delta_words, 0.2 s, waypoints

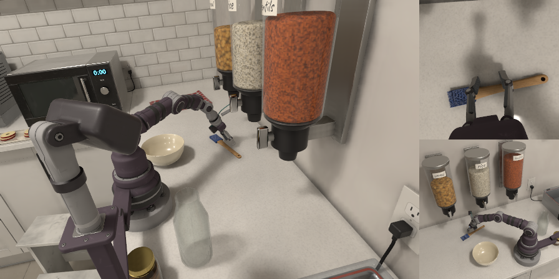R 37 516 891, 41 88 23, 49 0 -87, 40. Camera 542, -4 50 87, 100 8 0

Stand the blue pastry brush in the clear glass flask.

R left 4 down 8 near 1 tipleft 1
